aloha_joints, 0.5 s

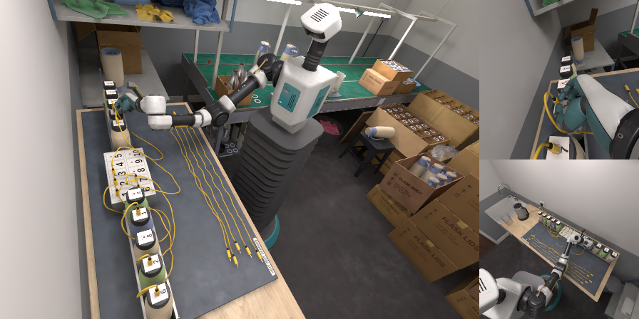R joints 46 8 60 -52 -81 132, 634 -467 212, 68 -43 -59, -53 -85 1, 0, tips 17 37 107, 18 57 108, 6 45 62, -10 44 55, -22 42 51. Torso joints 427. Base. Camera 989 424 870, -62 -39 -68, -68 70 21
[0.802, 0.146, 1.044, -0.907, -1.418, 2.312, 0.00, 0.017, 0.037, 0.107, 0.018, 0.057, 0.108, 0.006, 0.045, 0.062, -0.010, 0.044, 0.055, -0.022, 0.042, 0.051, 0.427, 0.000, 0.000, 0.000]

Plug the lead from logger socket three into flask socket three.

[0.798, 0.145, 1.032, -0.927, -1.395, 2.357, 0.09, 0.017, 0.029, 0.108, 0.017, 0.063, 0.108, 0.006, 0.044, 0.068, -0.010, 0.041, 0.059, -0.022, 0.041, 0.055, 0.427, 0.000, 0.000, 0.000]
